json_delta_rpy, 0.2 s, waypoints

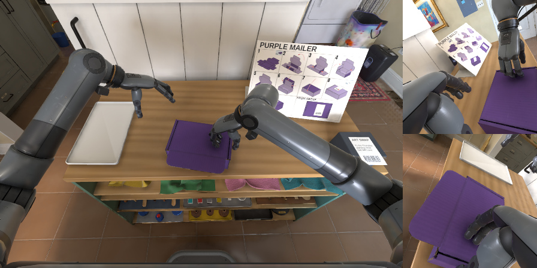R 484 -86 933, -10 -16 -98, 38 90 -19, 45, tips 17 16 124, 26 76 125, 6 78 124, -15 77 121. L 573 154 1031, -9 -23 -97, -52 84 -15, 96, tips 17 13 122, 29 -106 123, 6 -107 124, -18 -107 121. Base. Head 0 53. Camera 124 0 1465, 61 0 -80, 0 -100 0

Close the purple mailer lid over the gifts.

{"right": {"position": {"x": -0.6, "y": -0.6, "z": -2.7}, "rotation": {"roll": -0.2, "pitch": 0.4, "yaw": 0.0}, "grip": 0.48, "thumb": {"thumb_x": -0.1, "thumb_y": 0.1, "thumb_z": 0.0}, "index": {"index_x": 0.0, "index_y": 4.0, "index_z": 0.0}, "middle": {"middle_x": 0.0, "middle_y": 0.7, "middle_z": 0.1}, "ring": {"ring_x": -0.2, "ring_y": 0.2, "ring_z": 0.0}}, "left": {"position": {"x": 6.0, "y": -17.5, "z": -6.9}, "rotation": {"roll": 7.6, "pitch": 1.0, "yaw": 3.1}, "thumb": {"thumb_x": 0.3, "thumb_y": -0.8, "thumb_z": 0.6}, "index": {"index_x": 0.2, "index_y": 0.4, "index_z": 0.0}, "middle": {"middle_x": 0.0, "middle_y": -0.2, "middle_z": 0.0}, "ring": {"ring_x": -0.4, "ring_y": -0.1, "ring_z": 0.0}}}
